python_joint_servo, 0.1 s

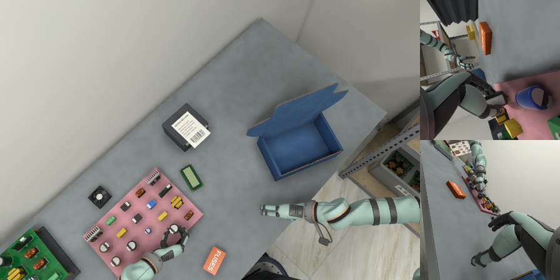R joints 20 72 -53 130 28 -25 40, 352 -162 58, 22 26 -94, 60 72 34, 67, tips 12 -1 105, 18 79 105, 4 79 105. L joints 47 62 -73 101 -40 20 21, 464 134 46, 71 -39 -59, 48 88 -2, 24, tips 12 -20 104, 18 -56 106, 4 -57 105. Torso joints 292. Base. Camera 346 69 1096, 29 -16 -94, -50 -86 0
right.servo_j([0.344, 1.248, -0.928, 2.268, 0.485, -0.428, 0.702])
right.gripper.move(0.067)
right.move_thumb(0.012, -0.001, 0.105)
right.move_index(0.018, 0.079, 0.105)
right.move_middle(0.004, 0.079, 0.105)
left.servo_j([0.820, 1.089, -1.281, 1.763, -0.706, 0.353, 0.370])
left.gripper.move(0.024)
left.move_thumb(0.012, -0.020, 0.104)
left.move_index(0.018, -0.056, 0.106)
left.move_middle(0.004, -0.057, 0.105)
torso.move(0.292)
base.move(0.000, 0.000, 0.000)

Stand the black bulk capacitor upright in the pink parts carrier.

right.move_thumb(0.013, 0.000, 0.105)
right.move_middle(0.004, 0.078, 0.105)
left.servo_j([0.812, 1.081, -1.277, 1.753, -0.707, 0.356, 0.361])
left.gripper.move(0.009)
left.move_thumb(0.014, -0.032, 0.101)
left.move_index(0.017, -0.047, 0.103)
left.move_middle(0.004, -0.055, 0.104)
